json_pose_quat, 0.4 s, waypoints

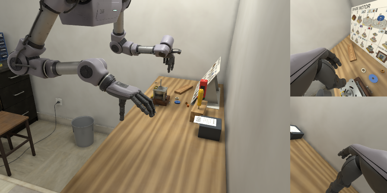R 322 -291 287, 35 -7 -93, 93 13 34, 96, tips 15 -12 123, 26 105 124, 5 106 125, -16 106 122, -40 102 103. L 287 468 233, -2 0 -100, -1 -100 0, 40, tips 15 -19 125, 23 -74 126, 5 -74 125, -11 -40 66, -27 -37 60. Base. Camera 544 -918 658, -27 87 -41, 95 31 3
{"right": {"position": [0.322, -0.291, 0.287], "rotation": [0.157, 0.653, 0.735, 0.089], "gripper": 0.096, "thumb": [0.015, -0.012, 0.123], "index": [0.026, 0.105, 0.124], "middle": [0.005, 0.106, 0.125], "ring": [-0.016, 0.106, 0.122], "little": [-0.040, 0.102, 0.103]}, "left": {"position": [0.287, 0.468, 0.233], "rotation": [0.001, 1.000, -0.004, -0.012], "gripper": 0.040, "thumb": [0.015, -0.019, 0.125], "index": [0.023, -0.074, 0.126], "middle": [0.005, -0.074, 0.125], "ring": [-0.011, -0.040, 0.066], "little": [-0.027, -0.037, 0.060]}, "base": [0.000, 0.000, 0.000]}

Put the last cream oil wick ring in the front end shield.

{"right": {"position": [0.323, -0.291, 0.287], "rotation": [0.157, 0.654, 0.734, 0.092]}, "left": {"position": [0.337, 0.503, 0.180], "rotation": [0.001, 1.000, 0.000, -0.020], "gripper": 0.026, "thumb": [0.016, -0.025, 0.123], "index": [0.023, -0.069, 0.125], "middle": [0.005, -0.070, 0.124], "little": [-0.027, -0.037, 0.059]}, "base": [0.000, 0.001, 0.000]}
